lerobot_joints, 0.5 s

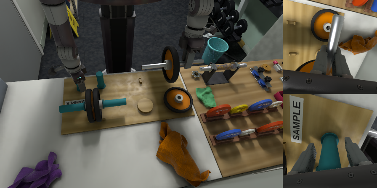R joints 11 61 21 91 0 7 -124, 424 -259 45, 0 0 -100, -92 -39 0, 65. L joints 3 29 24 94 2 16 -95, 528 207 250, 29 0 -96, 96 0 29, 17. Torso joints 886. Base. Camera 948 -121 744, -51 19 -84, 20 98 10
{"right_j1.pos": 10.9, "right_j2.pos": 60.9, "right_j3.pos": 21.3, "right_j4.pos": 90.8, "right_j5.pos": -0.1, "right_j6.pos": 6.8, "right_j7.pos": -123.8, "right_grip.pos": 69, "left_j1.pos": 2.6, "left_j2.pos": 29.1, "left_j3.pos": 24.3, "left_j4.pos": 94.1, "left_j5.pos": 2.5, "left_j6.pos": 15.5, "left_j7.pos": -94.8, "left_grip.pos": 18, "t1.pos": 886.0, "forward.pos": 0.0, "left.pos": 0.0, "turn_left.pos": 0.0}

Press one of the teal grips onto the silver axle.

{"right_j1.pos": 10.9, "right_j2.pos": 61.1, "right_j3.pos": 21.1, "right_j4.pos": 90.6, "right_j5.pos": -0.2, "right_j6.pos": 7.2, "right_j7.pos": -123.7, "right_grip.pos": 0, "left_j1.pos": 2.8, "left_j2.pos": 28.9, "left_j3.pos": 24.3, "left_j4.pos": 94.2, "left_j5.pos": 3.9, "left_j6.pos": 15.6, "left_j7.pos": -96.2, "left_grip.pos": 0, "t1.pos": 886.2, "forward.pos": 0.1, "left.pos": 0.2, "turn_left.pos": 0.0}
